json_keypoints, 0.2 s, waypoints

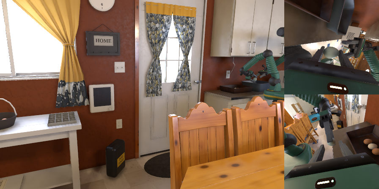R 378 39 1037, -7 91 -41, 100 4 -8, 56. L 372 97 1008, 0 -88 -47, 0 -47 88, 55. Base. Camera -1296 2354 1307, 90 -38 -20, -39 -92 0
{"right": {"points": [386.0, -70.3, 1086.6, 340.1, 37.1, 1039.9, 415.3, 40.1, 1033.9]}, "left": {"points": [371.9, 203.4, 1064.0, 371.9, 79.9, 1040.9, 371.5, 114.7, 975.0]}, "base": [0.0, 0.0, 0.000]}

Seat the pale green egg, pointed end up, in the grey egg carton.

{"right": {"points": [384.5, -50.5, 1080.1, 339.2, 56.2, 1032.6, 410.4, 59.6, 1026.4]}, "left": {"points": [372.0, 203.6, 1064.1, 371.9, 80.7, 1039.8, 371.6, 114.2, 976.4]}, "base": [-0.2, -0.5, 0.000]}
